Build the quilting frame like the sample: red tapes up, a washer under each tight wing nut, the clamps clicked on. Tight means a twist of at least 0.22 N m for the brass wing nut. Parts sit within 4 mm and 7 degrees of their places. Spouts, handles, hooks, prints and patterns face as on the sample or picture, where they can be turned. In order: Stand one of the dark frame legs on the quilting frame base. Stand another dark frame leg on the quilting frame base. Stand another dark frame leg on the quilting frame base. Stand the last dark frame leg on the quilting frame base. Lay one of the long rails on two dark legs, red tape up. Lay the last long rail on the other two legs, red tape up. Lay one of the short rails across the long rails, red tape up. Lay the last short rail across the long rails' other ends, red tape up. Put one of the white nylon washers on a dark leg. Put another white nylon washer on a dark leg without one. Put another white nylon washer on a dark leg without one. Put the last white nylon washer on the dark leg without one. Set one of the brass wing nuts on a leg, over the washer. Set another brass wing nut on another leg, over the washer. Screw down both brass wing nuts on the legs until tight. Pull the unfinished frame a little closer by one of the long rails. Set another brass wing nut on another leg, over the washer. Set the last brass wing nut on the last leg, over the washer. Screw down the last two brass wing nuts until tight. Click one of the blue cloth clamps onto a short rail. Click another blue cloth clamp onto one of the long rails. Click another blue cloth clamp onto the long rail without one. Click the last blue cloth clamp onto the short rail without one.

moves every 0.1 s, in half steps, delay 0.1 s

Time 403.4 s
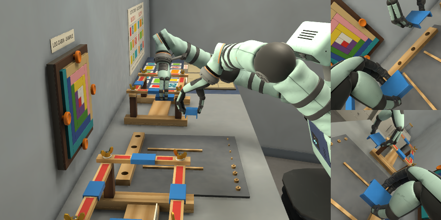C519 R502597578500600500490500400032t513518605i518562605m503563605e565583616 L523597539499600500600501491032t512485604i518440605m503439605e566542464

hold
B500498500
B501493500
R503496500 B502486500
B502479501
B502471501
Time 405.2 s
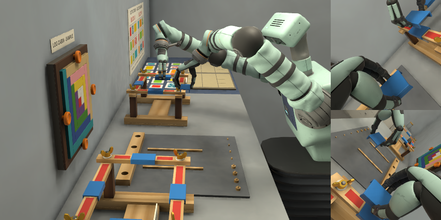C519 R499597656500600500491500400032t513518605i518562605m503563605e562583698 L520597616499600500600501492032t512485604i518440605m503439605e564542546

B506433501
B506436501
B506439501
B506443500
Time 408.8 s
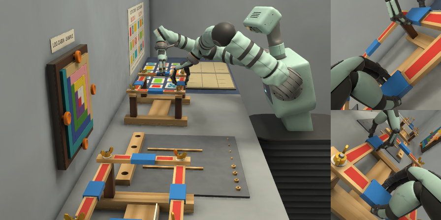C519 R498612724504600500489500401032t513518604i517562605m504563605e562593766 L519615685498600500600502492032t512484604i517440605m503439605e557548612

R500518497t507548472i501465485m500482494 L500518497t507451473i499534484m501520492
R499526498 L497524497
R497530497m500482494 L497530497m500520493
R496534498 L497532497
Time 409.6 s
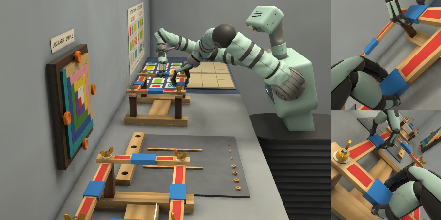C519 R499614724503600499489500401031t512518605i517561605m503561604e562595765 L519617685496600501600504492031t511483604i518440605m504439605e556550613

R497502500 L499502498
R500496500 L500498497
R502494499 L502494496
R502494499 L503494497
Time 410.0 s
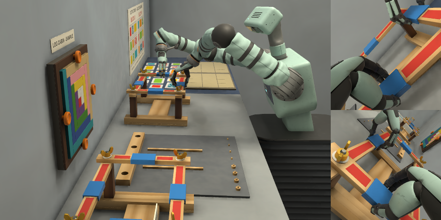C519 R499614724504600500490500401031t513518605i517561605m503562604e562594765 L519616685497600501600503492031t512484604i518441605m504440605e557549612

hold
hold
hold
R504496499 L502496499
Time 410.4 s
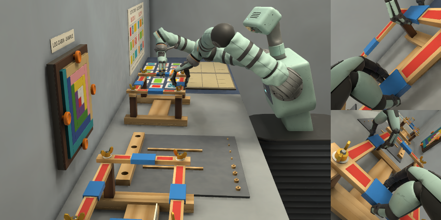C519 R498614724504600500490500401031t513518605i517561605m503562604e562594766 L519616685497600500600503492031t512484604i518441605m504440605e557548612

R504494499500500500500 L502494499
R503492500 L502492499
hold
hold
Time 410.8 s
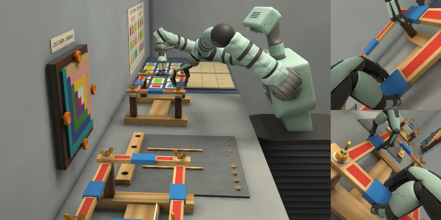C519 R498613724504600499490500401031t513518605i517561605m503562604e562594766 L519616685497600500600503492031t512484604i518441605m504440605e557548612

hold
Rt502528491i500482495m501491498 Lt503471491i499518495m500510497
Rt501500500i500499500m500499500 Lt500501500i500501500m500501500
Rt500499500i500501500m500501500 Li500499500m500499500
Rt500499500i500501500m500501500 Lt500501500i500499500m500499500
Rt500499500i500501500m500502500 Lt500501500i500498500m500498500
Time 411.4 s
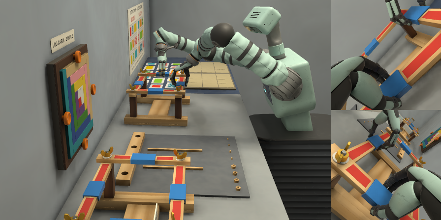C519 R498613724504600500490500401036t513515605i517564605m503564605e562594766 L519615685497600500600503492036t511487605i518439605m504438606e557548612

Rt500498500i500502500m500502500 Lt500502500i500498500m500498500
R503498497t500491499i500508500m500509500 L503498497t501507499i500491500m500492499
Rt500488499i500515499m500513500 Lt501510499i500486499m500487499
Rt500491499i500511499m500510500 Lt501508500i500488500m500489500
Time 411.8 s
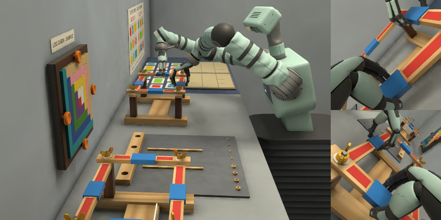C519 R499613724504600500490500401050t512509604i517571606m503572605e562594766 L519615685497600500600503492048t512492604i518431605m503431605e557548612

Rt500495500i501504500m500504500 Lt501504500i500495500m500495500
Rt500499500i501497500m500499500
Rm500497500 Lt500499500i500502500m500501500
R503488497i500498500 L503486497
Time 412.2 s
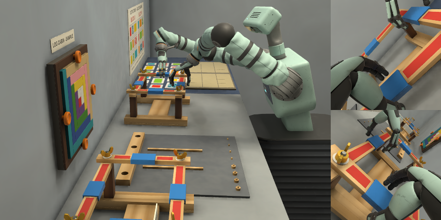C519 R499613724504600500490500401058t512504604i518574605m503575605e562594766 L519615685498600500600502492058t513496604i518426605m503426605e557548612

R503470497 L503464497
R503452497 L506442498
R503438497 L514426498
R503430497 L526420496
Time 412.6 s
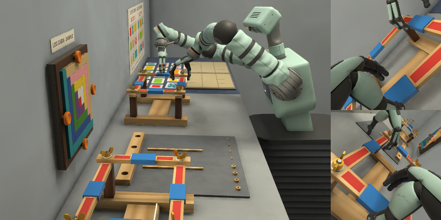C519 R498604724504600500490500401057t512504604i518574605m503574605e561588764 L520604685497600500600503492057t513496604i518426605m503426605e561543611

R503430497 L537422494
R503434497 L544428496
R503442497 L544442496
R503452497 L541454496
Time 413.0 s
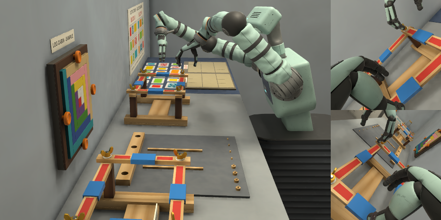C519 R499590724504600500490500401057t512504604i518574605m503574605e560579759 L529589684497600501600503492057t513496604i518426605m503426605e568536608

R503460497 L534464497e508494493
R503472497 L524476497e496504495
hold
L503496497
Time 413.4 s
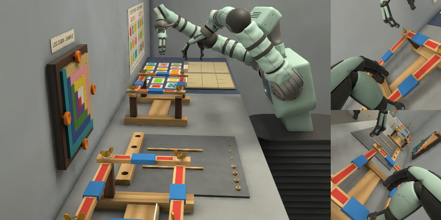C519 R499584724504600500490500401057t512504604i518574605m503574605e560575756 L534584684497600501600503492057t513496604i518426605m503426605e570534607

R503496497
hold
hold
hold
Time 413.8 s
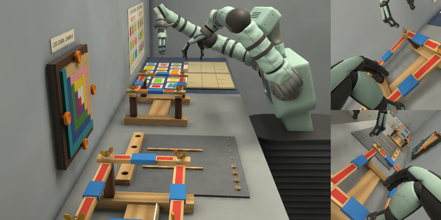C519 R499584724504600500490500401057t512504604i518574605m503574605e560575756 L534584684498600500600502492057t513496604i518426605m503426605e570534607

hold
hold
hold
hold
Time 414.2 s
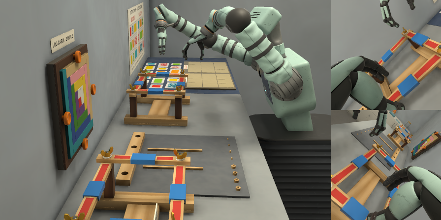C519 R498584724504600500490500401057t512504604i518574605m503574605e559575756 L534584684498600500600502492057t513496604i518426605m503426605e570534607

hold
hold
hold
hold
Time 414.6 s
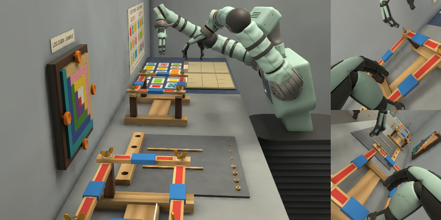C519 R498584724504600500490500401057t512504604i518574605m503574605e560575756 L534584684498600500600502492057t513496604i518426605m503426605e570534607

done
